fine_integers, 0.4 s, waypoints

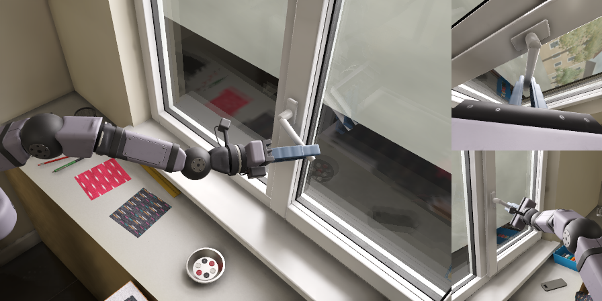R 703 -532 1236, 86 -50 -10, -20 -52 83, 17. Camera 84 -879 1910, 50 51 -70, 72 -70 1
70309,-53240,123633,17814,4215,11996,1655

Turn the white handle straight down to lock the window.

70824,-49285,119944,20762,2597,13210,12
